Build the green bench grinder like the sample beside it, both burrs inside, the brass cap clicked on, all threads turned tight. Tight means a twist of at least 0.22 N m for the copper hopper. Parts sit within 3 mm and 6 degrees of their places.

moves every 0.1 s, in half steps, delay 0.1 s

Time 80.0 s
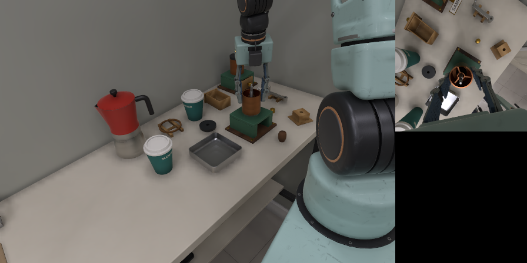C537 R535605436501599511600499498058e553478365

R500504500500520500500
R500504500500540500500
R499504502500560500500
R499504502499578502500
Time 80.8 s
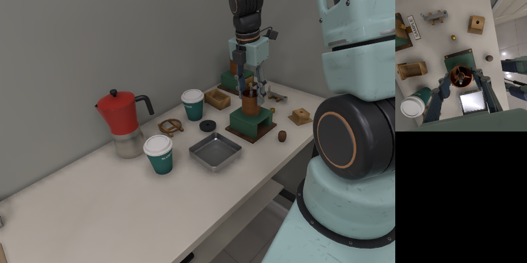C537 R535606436509599505551500414058e543480366

R497504503500606500500
R497504503500606500500
R497504503500606500500
R497504503500606500500
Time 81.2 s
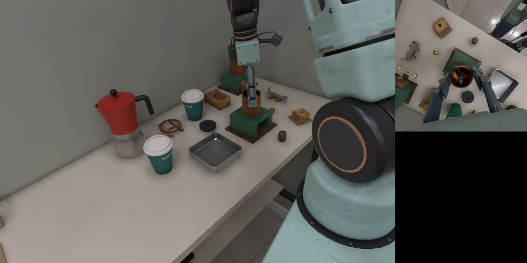C537 R535606436510599497474500403058e536483369

R496504505500606500500
R498504506500608500500
R498504506500606500500
R498504506500606500500
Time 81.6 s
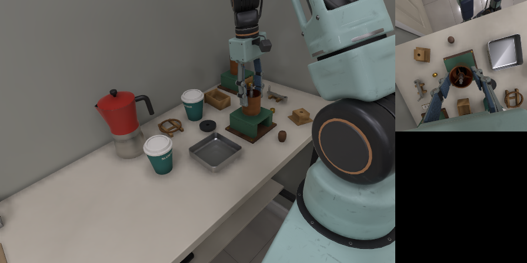C537 R535606436505599490413500451058e532486371

R498504506502608501500
R498504506502606501500
R498504506500606500500
R500504506500606500500
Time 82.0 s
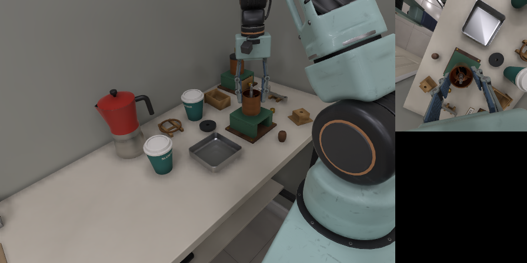C537 R536606436496599490404500528058e529487372

R500504506501606498500e477504493
R501504504501606498500
R501504504501608498500
R501504504501608498500
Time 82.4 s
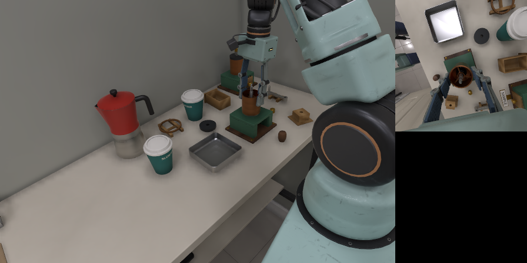C537 R536606436490599495454500589058e525487370

R501504504501606498500
R501504504499606498500
R501504502498606499500
R501506502500608500500e455512484
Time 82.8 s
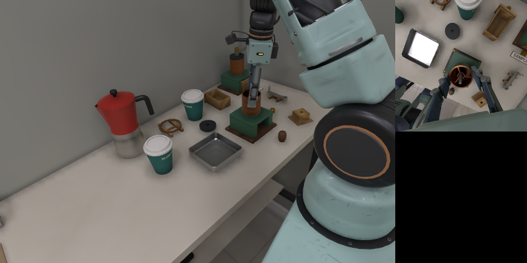C537 R536606436490599504531500595058e519487366

R501506502498608499500
R499506502498606499500
R499506502499606498500
R500506500498606499500
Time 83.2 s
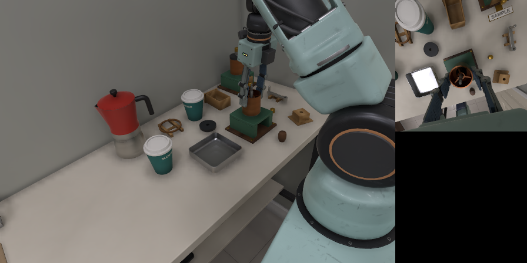C537 R536606436495599510590500544058e508490362

R500506500500594500500
R500506500500582500500
R500506500498566499500
R500506500498546499500
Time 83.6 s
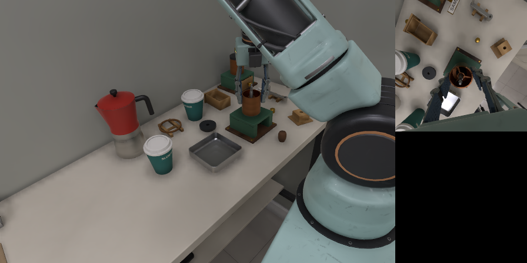C537 R535606436501599511599500484058e499497360

R500506500500524500500
R500506500500508500500
hold
hold
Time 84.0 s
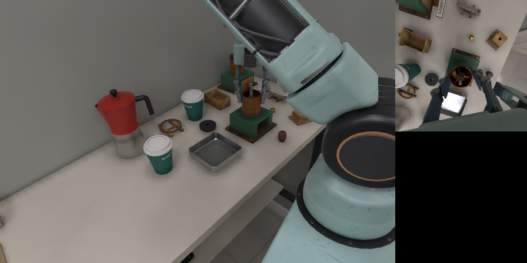C537 R535606436503599510596500474058e497498360

R500500500500500500500
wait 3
R500500500500500500514
hold
hold
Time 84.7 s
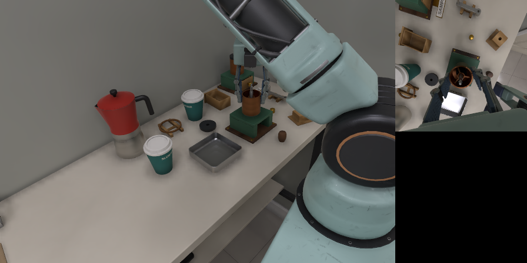C537 R535606436503599510596500474062e498498359

hold
R499502502498494499500
R499504502498476499500
R500504500498456501500
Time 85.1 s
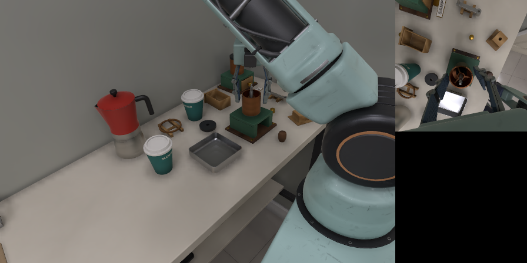C537 R535606436503599510597500478072e499497360

R501502498498436501500
R501500502498418499500
R501500502496406499500
R499500502496400499500
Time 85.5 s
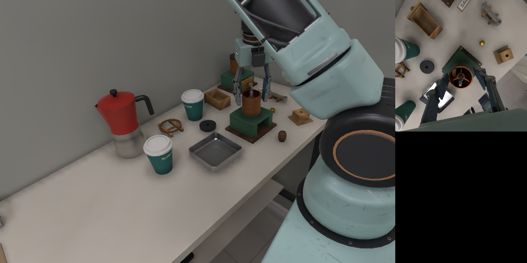C537 R536607436498600507595500530072e507492363

R500500500498400499500
R500498500499398498500
R500500500499400498500
R499500502499398498500
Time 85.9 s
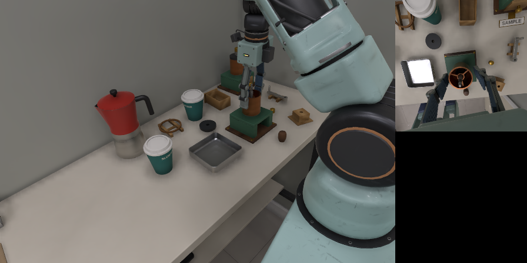C537 R536607436496600502547500588072e516488366

R499500502501398498500
R500500500501400498500
R498500499501400498500
R498500499501400496500e519492499
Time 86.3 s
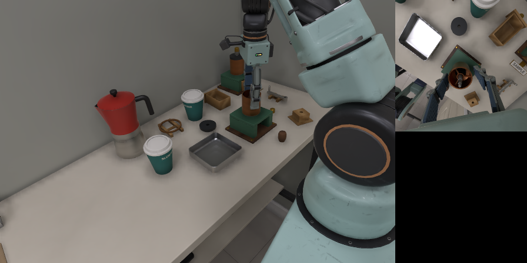C537 R536607437498600500472500596072e522486367

R500500500503400497500
R500500500502400499500
R502500501502400501500
R500498500500398500500
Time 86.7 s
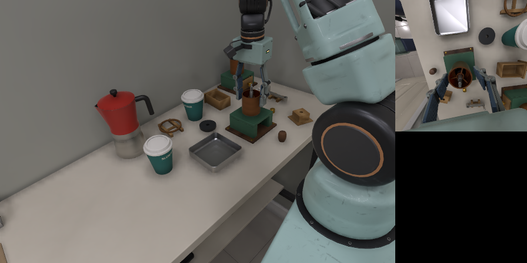C537 R535607437500600500413500550072e528484367

R501498498500398500500
R500500500500398500500
R500500500500400500500
R500500500500400500500
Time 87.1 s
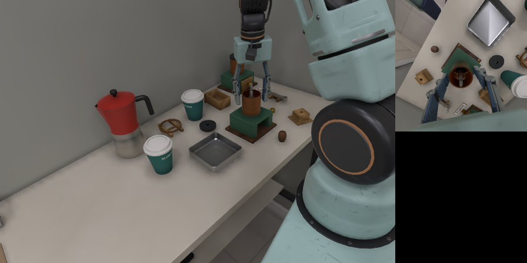C537 R536607437500600500403500475072e534482368

R500500500502398501500
R500500500502398501500
R500500500500398500500
R500500500500400500500
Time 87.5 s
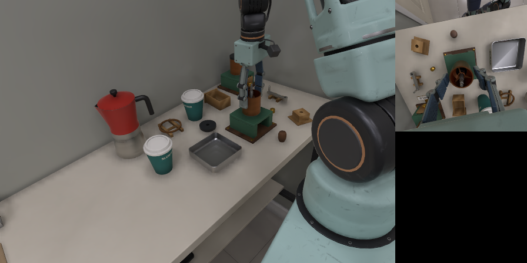C537 R535607436500600501448501414072e541481368

R500500500500400500500
R500500500500400500500
R500500500500398500500
R500500500500398500500
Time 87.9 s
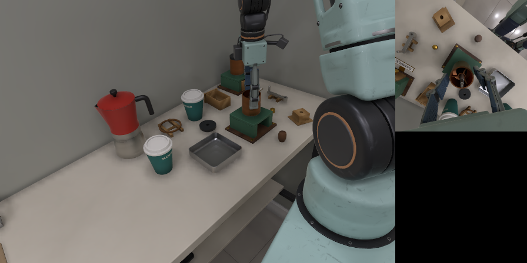C537 R535607437500600500522500403072e546481369

R500500500500398500500
R500500500500400500500
R500500500500400500500e518500503
R500500500500402500500
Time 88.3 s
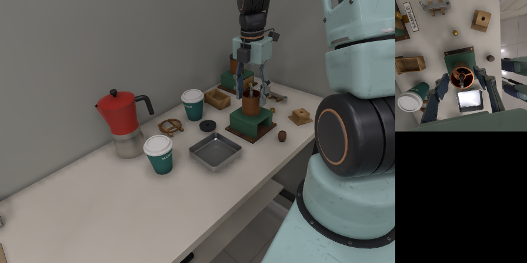C537 R535607437500600500584500446072e551481370

R500500500500412500500
R502500501500426500500
R500500500500442500500e530504505
R500500500500462500500
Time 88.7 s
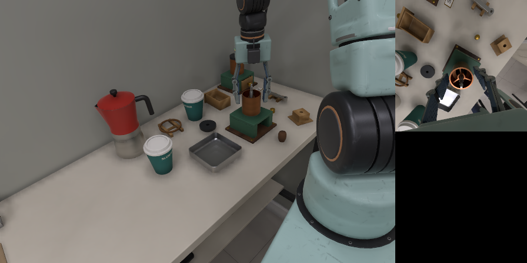C537 R535607436500600500600500506072e556482371

R502500501500484500500e518502501
R498500499500496500500
hold
R500500500
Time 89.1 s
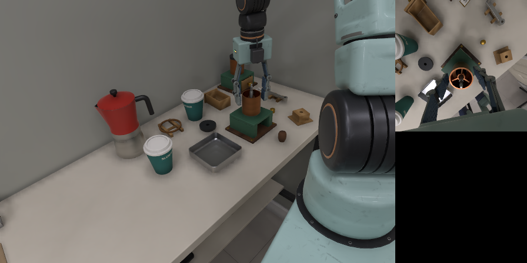C537 R535607437501600500598499518072e559482371

R500500500499500502460
R500500500499500502460
R500500500500500500460
R500500500500500500460
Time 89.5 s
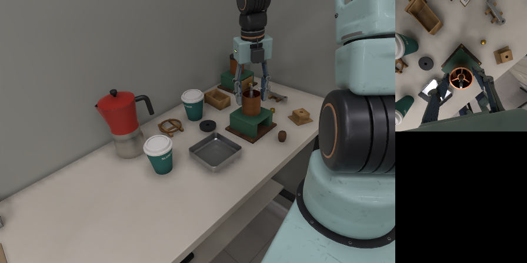C537 R535607437500600500598500518058e559482371

R500500500500500500490
R500500500500500500490
R500500500500508500490
R500500500500526500500e506500502
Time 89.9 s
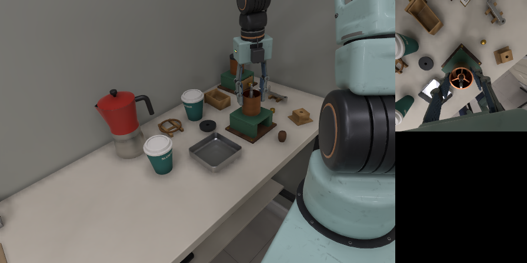C537 R535607437500600500599500516058e559482371

R500500500500546500500
R500500500500564500500
R500500500500582500500
R498500499500594500500
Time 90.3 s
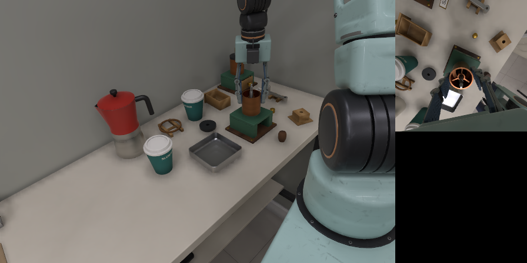C537 R536607436500600500595500469058e557481371

R498500499500602500500
R498500501500606500500
R498500501500604500500
R496500501498604499500
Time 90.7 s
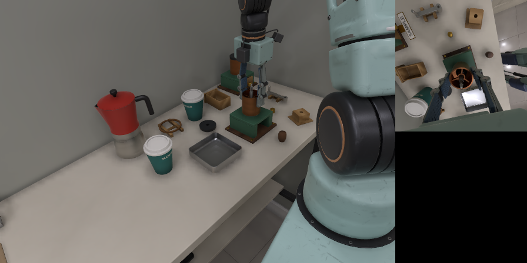C537 R536607436500600500545501411058e551481370

R495500503498606499500
R495500503500606500500
R495500503500604500500
R497500503500604500500
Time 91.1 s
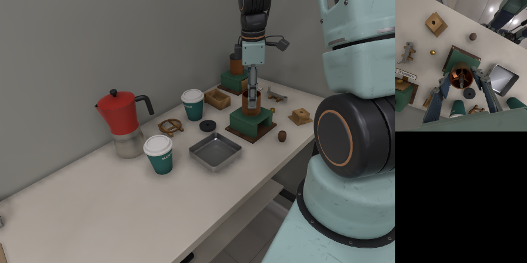C537 R536607436500600500468500405058e545481369

R496500505500606500500
R496500505500606500500
R496500505502606501500
R499500504502604501500
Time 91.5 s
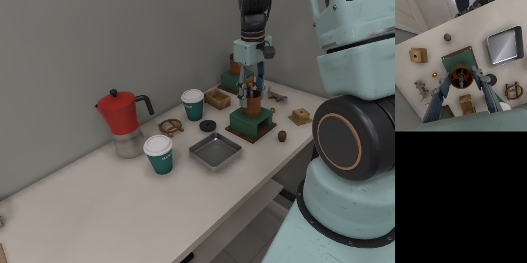C537 R536607436500600500409500458058e540481368

R499500504500604500500
R499502504500604500500
R499502504500606500500
R499502504501606498500
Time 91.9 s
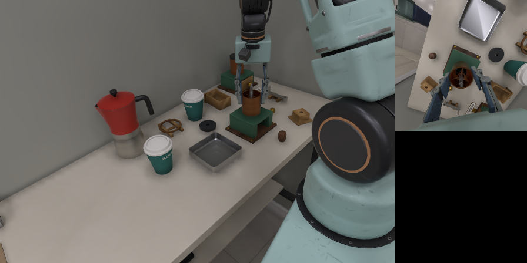C537 R536607436500600500407500535057e534482368

R499502504501606498500
R499502504500606500500
R499502504500604500500
R499502504498604499500
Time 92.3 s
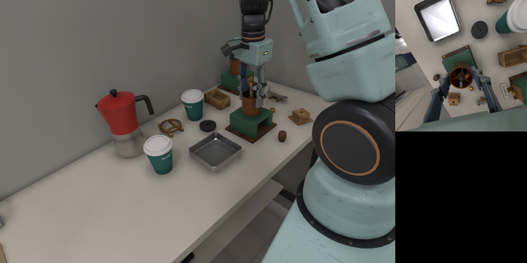C537 R536607436499600500460500592057e527484367

R499502504499606498500
R499502504501606498500
R499502502501602498500
R499502502500592500500
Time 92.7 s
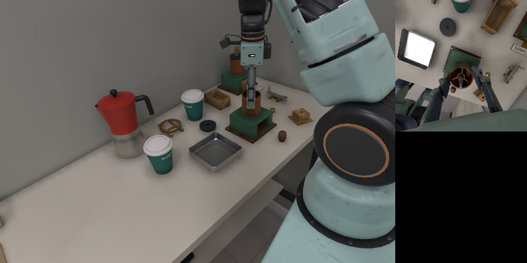C537 R535607436500600500538500593057e520487366

R499502502500576500500
R499502502500562500500
R499502502500548500500
R499502502500536500500
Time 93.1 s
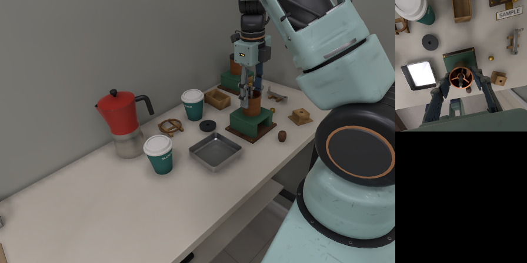C537 R535607436500600500577500564057e515489366

R499502502500526500500
R499502502500520500500
R499502502500516500500
R499502502500516500500
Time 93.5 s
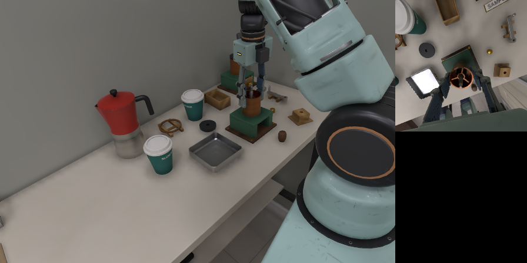C537 R536607436500600500587500550057e513490366

R499502502500516500500
R499502502500514500500
R499502502500514500500
R499502502500516500500
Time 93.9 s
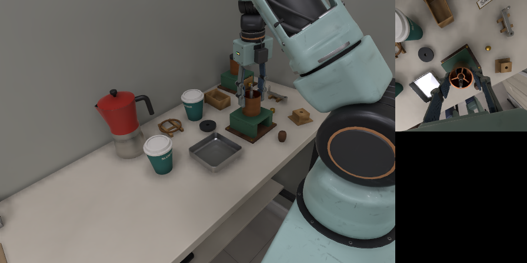C537 R536607436500600500592500540057e512491366

R499502502500516500500
R500500500500494500500
hold
hold
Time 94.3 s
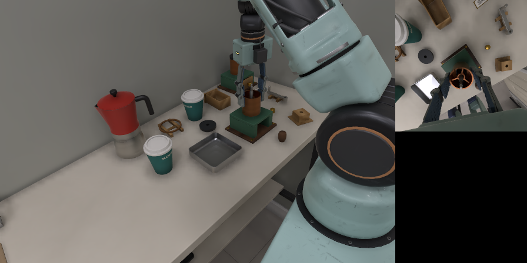C537 R535607436500600500592500539057e512491366

hold
hold
R501500498500504500500
R501500498500508500500
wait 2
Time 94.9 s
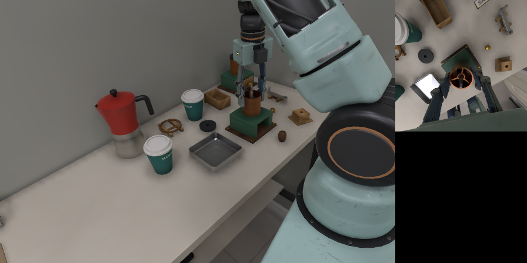C537 R535607436500600501593500538058e512491366

hold
hold
hold
R500500500500504500515
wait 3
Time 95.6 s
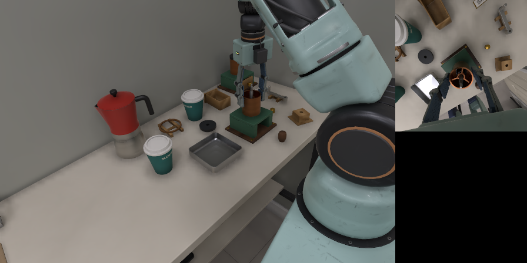C537 R535607436500600501593500537071e512491366

hold
hold
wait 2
R500472500500500500511
R500444500
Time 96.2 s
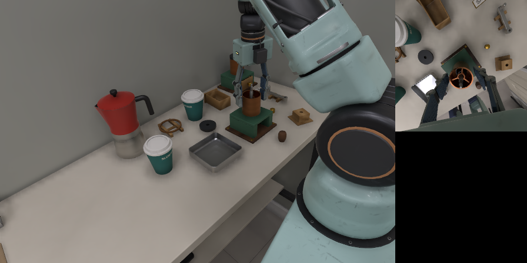C537 R535607436500600500593500536073e512490365

R493432504500496500500
R480438511498488499500
R457456518498474499500
R433478521500462500500
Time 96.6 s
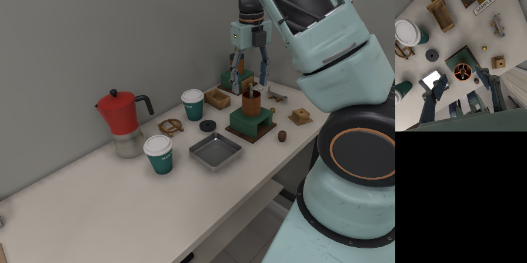C537 R532593438500600500591500542084e513486360

R411508519500456500500
R398538513500452500500
R402564506500452500500
R414578501499454502500
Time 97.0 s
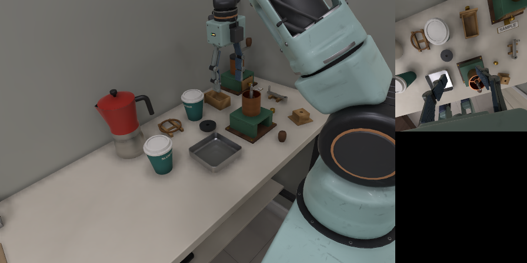C537 R512597441501600500571500570084e507491362

R437584495499460502500
R457584495501470502500
R480568496501484502500
R494548498502494501500
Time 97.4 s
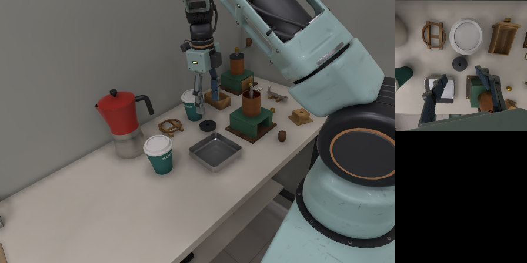C537 R500615440500600499550501587084e502499367

R500526500
hold
hold
hold
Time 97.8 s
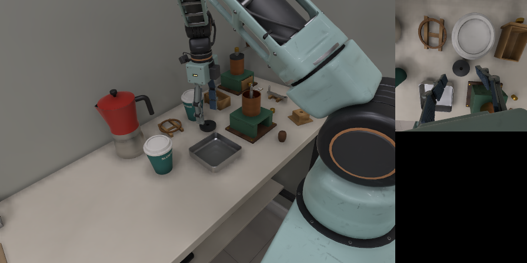C537 R499619440500600500548500587084e502500368

hold
R498514501
R496528501
R497538503
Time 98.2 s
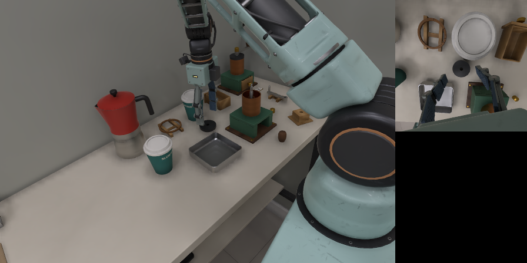C537 R499623440500600500549500587084e501502369

R499538502
R500532500
R498522499
R500510500
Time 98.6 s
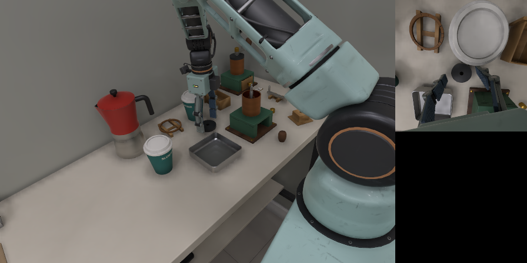C537 R499629441500600500549500587084e500506372

hold
R500500500
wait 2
R500500500500500500460
R500500500500500500460
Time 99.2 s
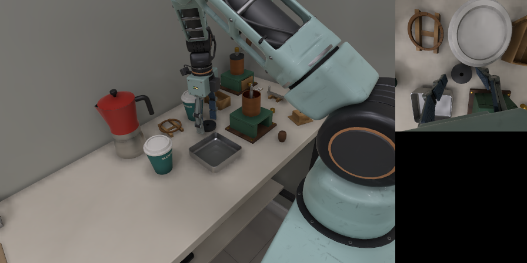C537 R499630441500600500549500587081e500506372

R500500500500500500460
R500500500500500500460
R500500500500500500460
R500500500500500500490
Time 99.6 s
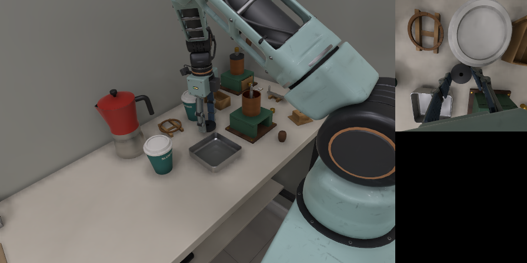C537 R499630441500600500549500587058e500506372

R502486499499500502490
R503460497499496502490
R511432493500486500500
R521408487500472500500
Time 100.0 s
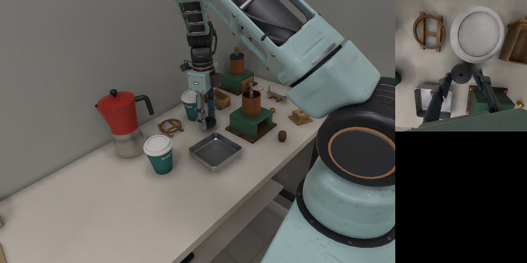C537 R500622440499600500544500590058e502500369

R531394486500456500500
R543392488498442499500
R551394490498434499500
R556398494498432499500
